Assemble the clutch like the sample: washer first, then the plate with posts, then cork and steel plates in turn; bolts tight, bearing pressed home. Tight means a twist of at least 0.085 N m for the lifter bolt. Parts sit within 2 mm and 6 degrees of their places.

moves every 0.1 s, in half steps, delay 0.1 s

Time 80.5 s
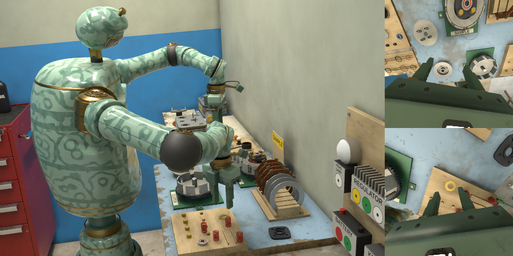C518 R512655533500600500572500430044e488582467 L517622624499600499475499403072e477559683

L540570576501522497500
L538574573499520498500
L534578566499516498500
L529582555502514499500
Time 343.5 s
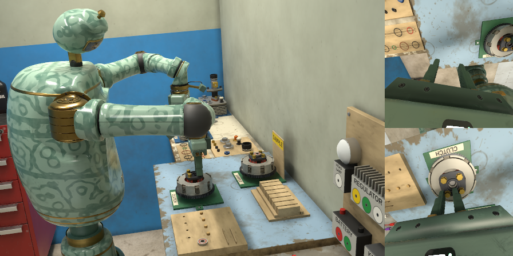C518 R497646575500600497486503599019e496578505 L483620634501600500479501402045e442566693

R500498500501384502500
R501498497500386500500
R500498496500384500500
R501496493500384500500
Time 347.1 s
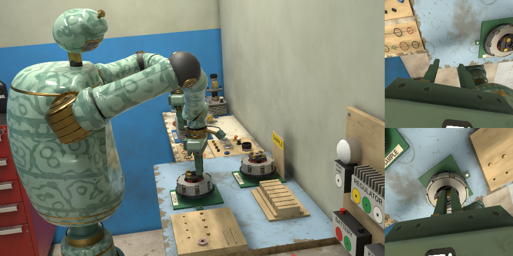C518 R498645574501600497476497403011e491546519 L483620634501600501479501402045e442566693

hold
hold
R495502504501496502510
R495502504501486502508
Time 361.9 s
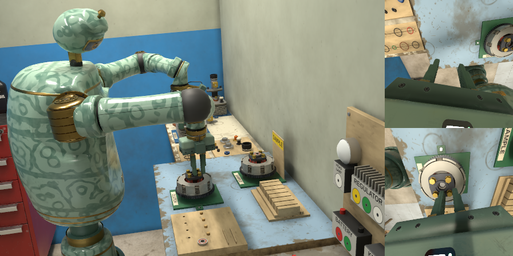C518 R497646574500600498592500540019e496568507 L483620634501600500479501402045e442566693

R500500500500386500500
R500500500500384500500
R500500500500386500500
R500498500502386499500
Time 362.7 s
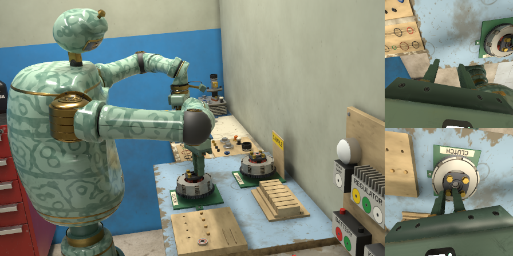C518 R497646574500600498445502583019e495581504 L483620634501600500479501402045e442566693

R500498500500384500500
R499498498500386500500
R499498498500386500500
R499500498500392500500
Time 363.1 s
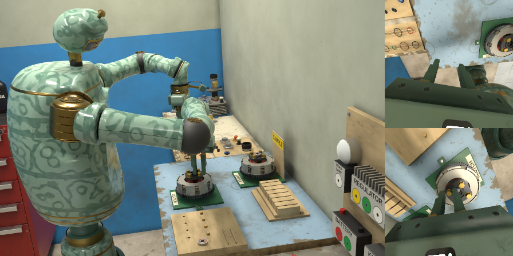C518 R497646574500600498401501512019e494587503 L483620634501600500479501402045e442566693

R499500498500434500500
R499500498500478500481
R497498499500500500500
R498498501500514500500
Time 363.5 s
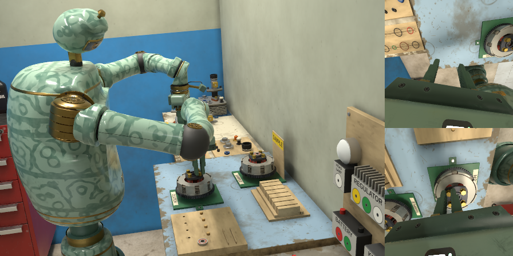C518 R497646574501600498404500471011e494590503 L483620634501600500479501402045e442566693

R498500501500550500500
R499500503500588500500
R499500503500606500500
R499500503502608499500
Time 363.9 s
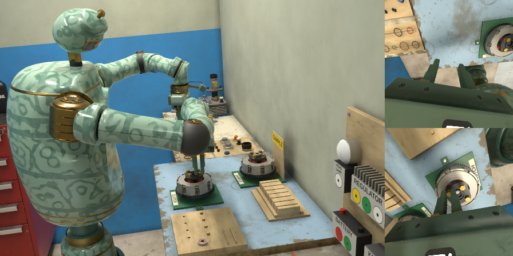C518 R497646574500600497402501518011e494587503 L483620634501600500479501402045e442566693

R499500503502608499500
R500500504500608500500
R500500504500610500500
R499500503500610500500
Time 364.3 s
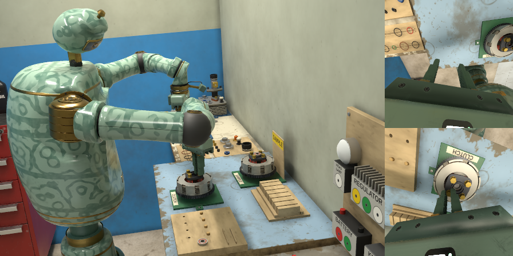C518 R497646574500600498447502584011e495582504 L483620634501600501479501402045e442566693

R499500503499610498500
R499500503499608498500
R498500501500610500500
R498500501500608500500
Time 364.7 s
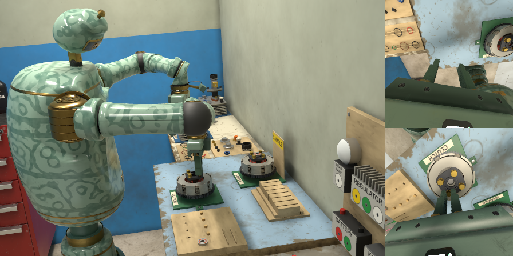C518 R497646574501600498517502599011e496575505 L483620634501600500479501402045e442566693

R498500501500608500500
R496500500500610500500
R496500500500608500500
R497500499500610500500
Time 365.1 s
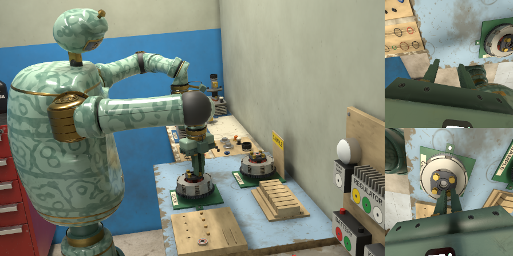C518 R497646574501600498589500545011e496569506 L483620634501600500479501402045e442566693

R497500499498608501500
R496500500498608501500
R496500500500608500500
R496500500500604500500
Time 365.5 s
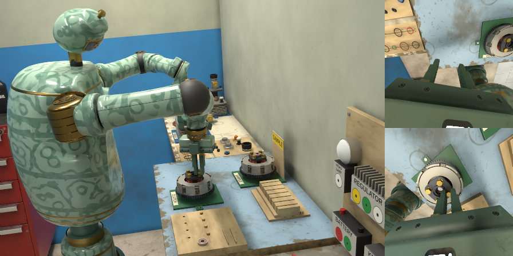C518 R497646574501600498594498465011e496563509 L484620634501600500479501402045e442566693

R496500500500584500500
R496500500501558502500
R496500500501532502500
Re498492505
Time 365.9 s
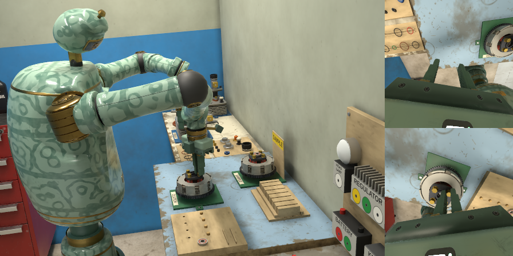C518 R497646574501600498560498420011e495558511 L483620634501600500479501402045e442566693

hold
hold
R496500500498516501500
R496500500498532501500
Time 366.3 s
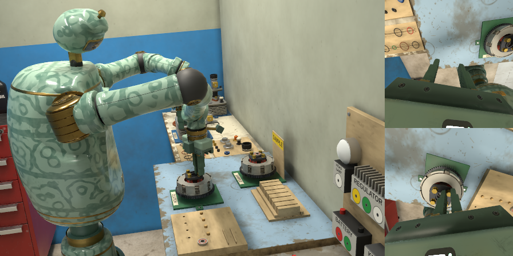C518 R498646574501600498557498418011e495556512 L483620634501600500479501402045e442566693

R496500500500538500500
R496500500501538502500
R496500502501524502500
hold
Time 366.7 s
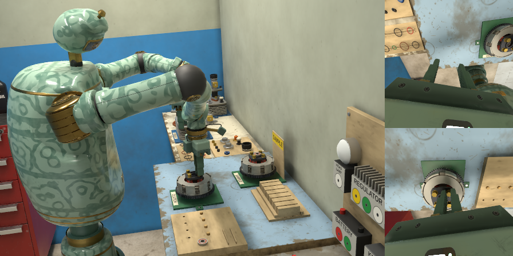C518 R498646574501600498532498405011e494554513 L483620634501600500479501402045e442566693

hold
R496500502500516500500
R496500502500534500500
R496500502500540500500
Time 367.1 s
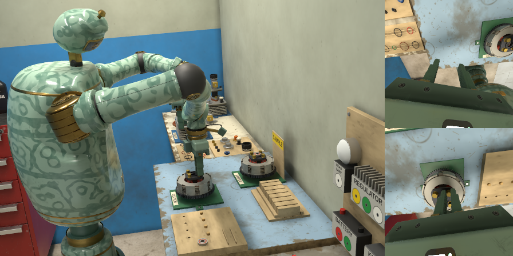C518 R498646574501600498522498403011e494553514 L483620634501600500479501402045e442566693

R496500502500538500500
R496500502500522500500
hold
R496500502501500502500
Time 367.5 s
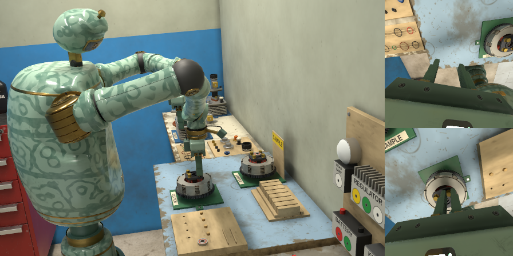C518 R498646574501600498500498400011e493551515 L483620634501600500479501402045e442566693

hold
hold
R496500502500516500500
R497500504500534500500
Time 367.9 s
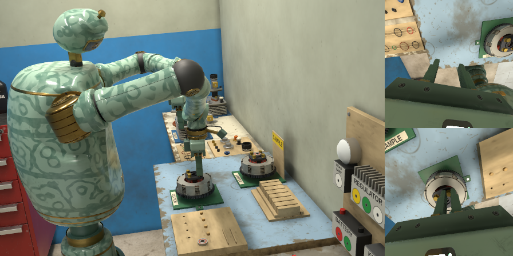C518 R498646574501600498498498400011e493551515 L483620634501600500479501402045e442566693

R497502504500540500500
R497502504500538500500
R497502504500524500500
hold
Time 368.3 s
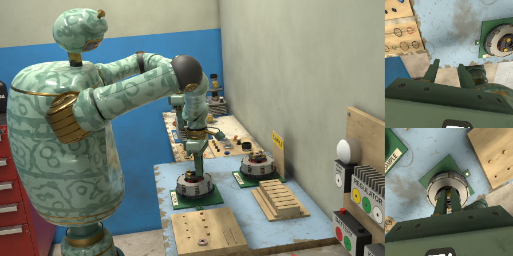C518 R498646574501600497473498404011e492548517 L483620634501600500479501402045e442566693

hold
R498500501500500500500
hold
hold
hold
R500500500500500500500
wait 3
R498498501500500500510
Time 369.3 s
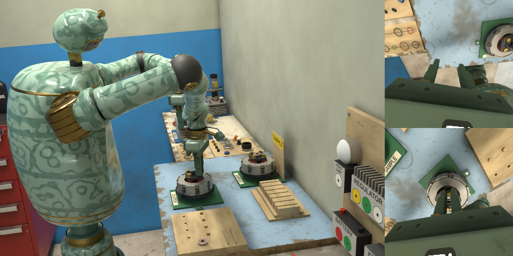C518 R498646574501600497469498405011e492548518 L483620634501600500479501402045e442566693

R498498501500500500508
hold
R500490500
R498476501502498499500
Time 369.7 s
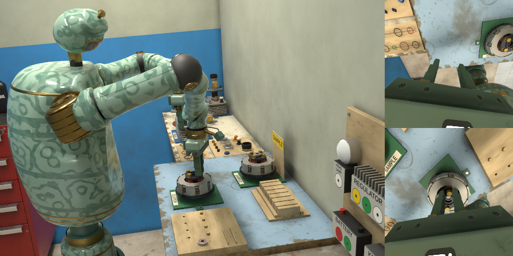C518 R498646574501600497469498405019e492548518 L483620634501600500479501402045e442566693

R497470490503496501500
R497472470501494502500
R499482438498490501500
R501498406499484498519
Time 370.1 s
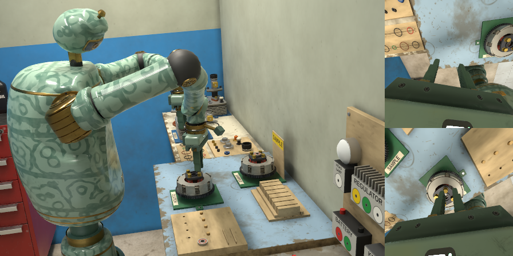C518 R497640569500600498472499404019e491544513 L483620634501600500479500402045e442566693

R501510388500480500500e498508392
R498518383500480500500e496536377
R499524380498480501500e488558366
R502524381498480501500e474568361
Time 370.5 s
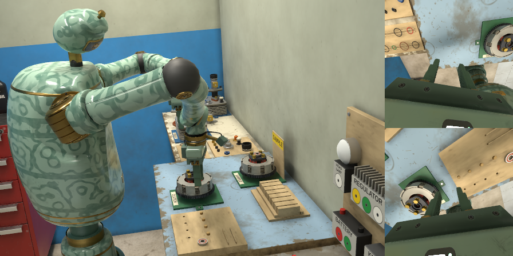C518 R496642545501600499486499401038e490546490 L483620634501600500479500402045e442566693

R502526381499480498500e454566366
R502528381499480498500e440562378
R500530382497480499500e430550389
R498532387497482499500e425550406
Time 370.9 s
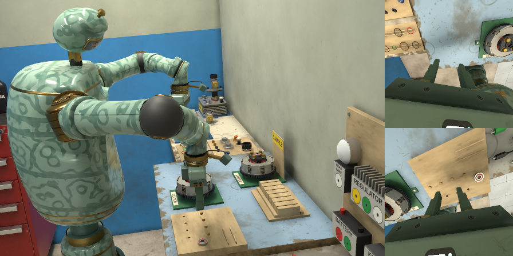C518 R496647523501600499500499400038e480560461 L484620634501600500479500402045e442566693

R500528404497484499500e431540427
R501520428497488499500e448522454
R501516453498492501500e466514472
R500514473498496501500e486508489
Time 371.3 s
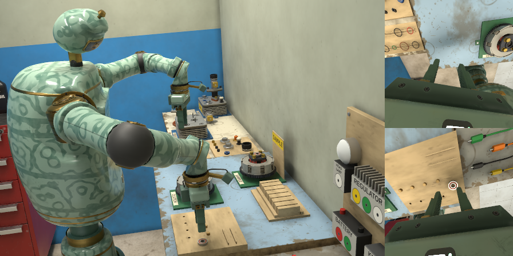C518 R495653503501600499512498401038e465568445 L483620634501600500479501402045e442566693

R501508488e496502497
hold
hold
hold
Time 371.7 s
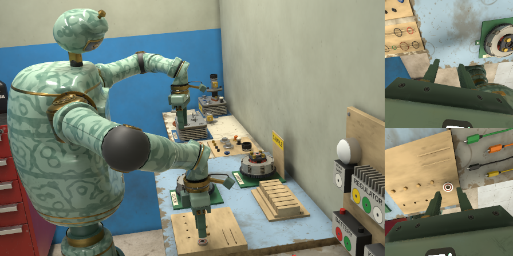C518 R495655499500600498514498401038e463570443 L483620634501600500479501402045e442566693

hold
R500502500
R501512502
R502522504
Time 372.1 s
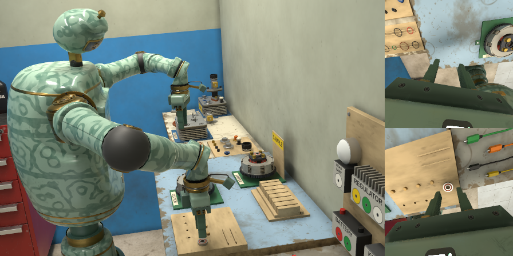C518 R495656499500600498514498401038e463570443 L483620634501600500479501402045e442566693

R500528504
R499530503
R500524500
R500514500
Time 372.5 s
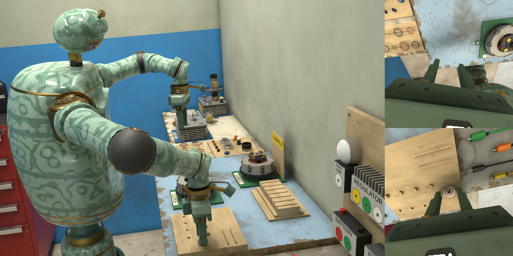C518 R495662500500600498514498401038e465572445 L483620634501600500479501402045e442566693

hold
hold
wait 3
R500500500500500500480
hold
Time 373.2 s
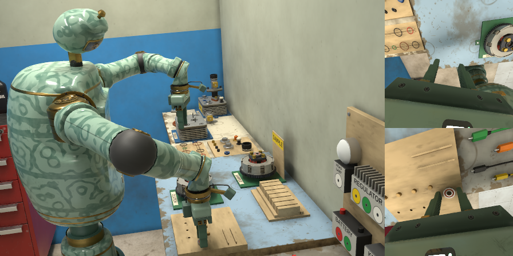C518 R495663500500600498514498401038e466573445 L483620634501600500479501402045e442566693

hold
hold
R498490501
R498476501
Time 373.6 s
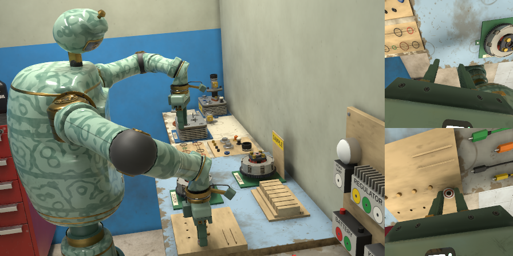C518 R496663500500600498514498401026e466573445 L483620634501600500479501402045e442566693

R496462520
R494454552
R494454583500498500500
R491458605
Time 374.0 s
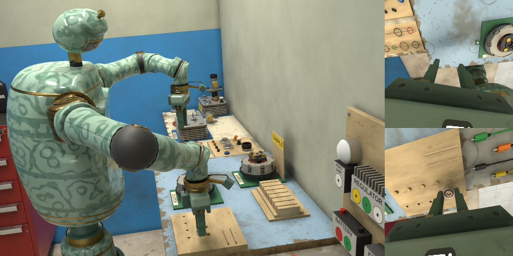C518 R495656505501600498514498401026e468570447 L483620634501600501479501402045e442566693

R488462613501500502500
R489466614e566470594
R489468614e559468607
R488470617503498501500
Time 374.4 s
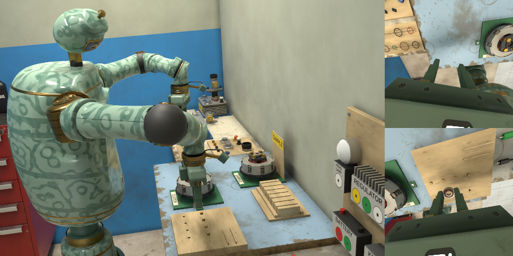C518 R494648529501600497514497401026e483564465 L483620634501600501479501402045e442566693

R488472617
R489474619
R490478616
R490482612
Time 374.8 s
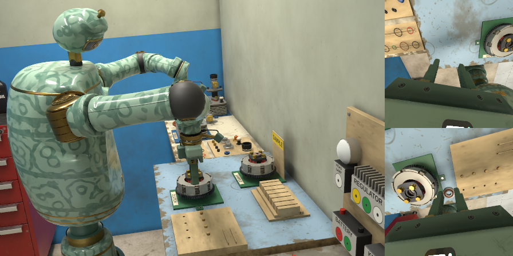C518 R493642551500600498515497401026e493558490 L483620634501600501479501402045e442566693

R491490596
R494504570
R498512541
R501516515
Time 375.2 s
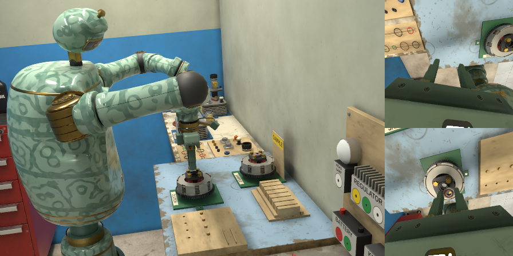C518 R492640574501600498515497401026e495558510 L483620634501600500479501402045e442566693

R501512502
R499506498
hold
hold
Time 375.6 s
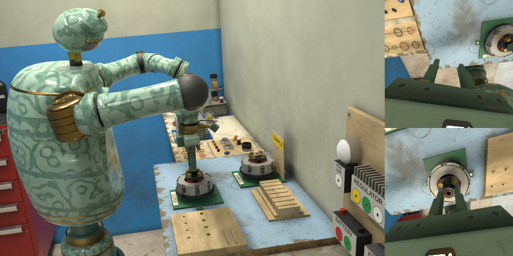C518 R492642577501600498515498401026e495560512 L483620634501600500479501402045e442566693

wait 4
R500500500
R502504499
R502508499
R502508499498502501500
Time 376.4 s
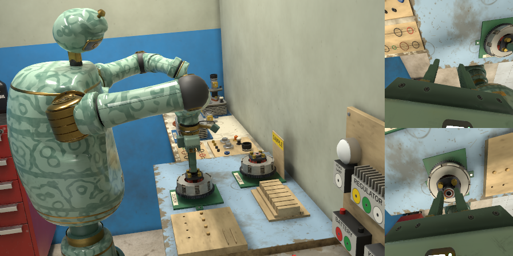C518 R492643577501600498515498401026e495560512 L483620634501600500479501402045e442566693

R502508499
R500508500
R497508499
R499506498
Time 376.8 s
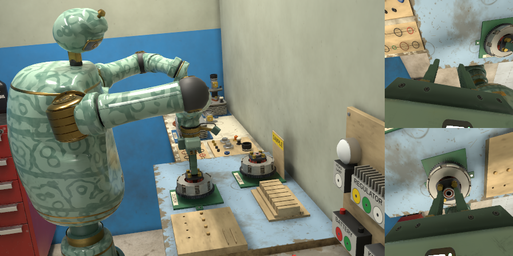C518 R493645577501600497514497401026e495562513 L483620634501600500479501402045e442566693

R500506500
R500504500
R497504499
hold
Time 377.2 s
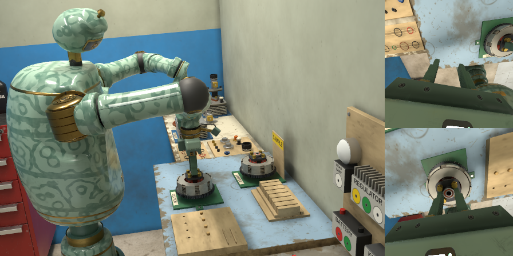C518 R493646577501600497514497401026e495562513 L483620634501600500479501402045e442566693

R499504498501500502500
hold
hold
R500500500
hold
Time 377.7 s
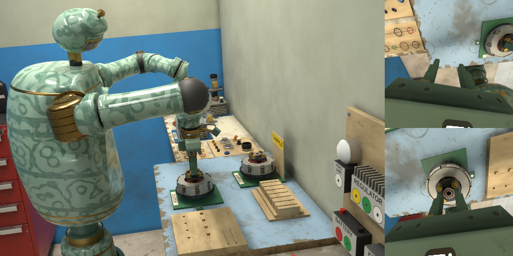C518 R492646577500600498514498401026e495562512 L483620634501600500479501402045e442566693

hold
hold
R499500498500500500510
R499500498500500500509
hold
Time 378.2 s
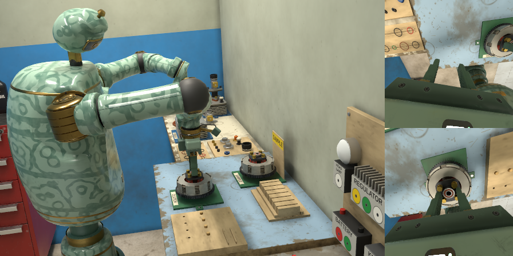C518 R493646577500600498514498401036e495562512 L483620634501600500479501402045e442566693

hold
R498498501
R498494501
R500492500
R500492500
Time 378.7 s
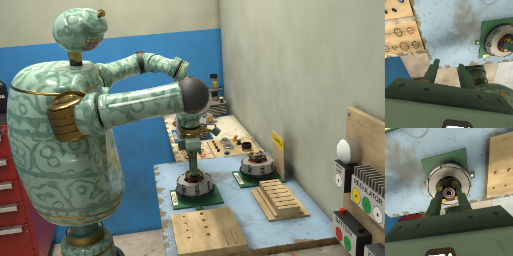C518 R492645577500600498514498401035e495562512 L483620634501600500479501402045e442566693

R497494499
R497496499
hold
R500498500500500500465
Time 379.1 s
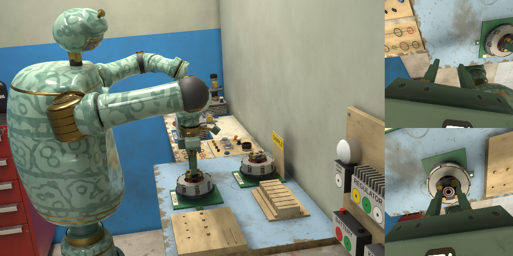C518 R492645577500600498514498401035e495561512 L483620634501600500479501402045e442566693

hold
hold
hold
hold
R500504500
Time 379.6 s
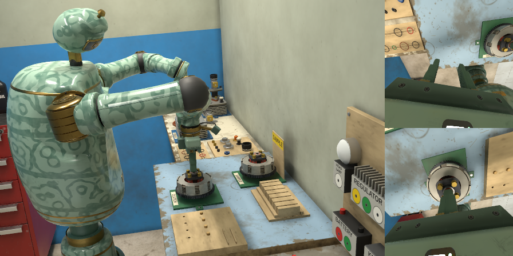C518 R492644577500600498514498401000e495561512 L483620634501600500479501402045e442566693

R500508500
R497512499
R497514499
R497520499
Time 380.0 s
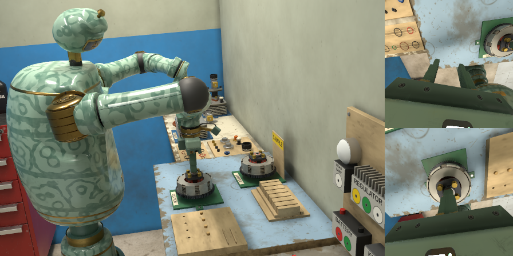C518 R493645577501600498514498401000e495562512 L483620634501600500479501402045e442566693

R497524499
R497526499
hold
hold
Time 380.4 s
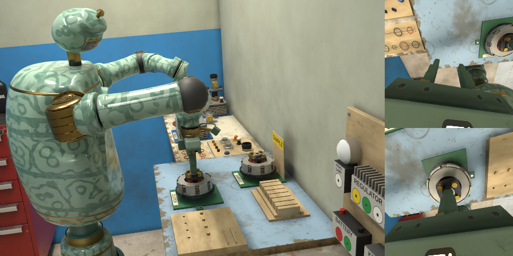C518 R493645577501600498514498401000e495562512 L483620634501600500479501402045e442566693

hold
R499514498
R499506498
R497500499
R498496501500500500535
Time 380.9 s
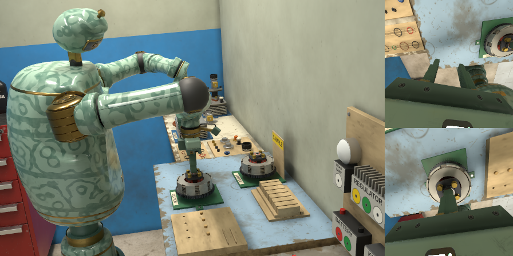C518 R492645577500600498514498401000e495562512 L483620634501600500479501402045e442566693

R498494501
hold
hold
R499500498
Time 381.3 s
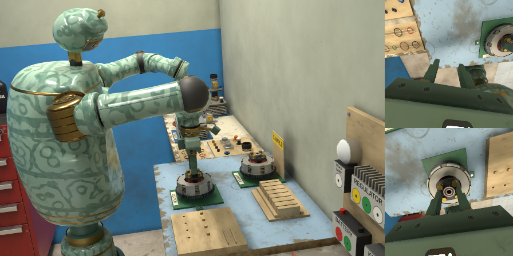C518 R492645577500600498514498401035e495561512 L483620634501600500479501402045e442566693

R499504498
R500508500
R500506500
hold
hold
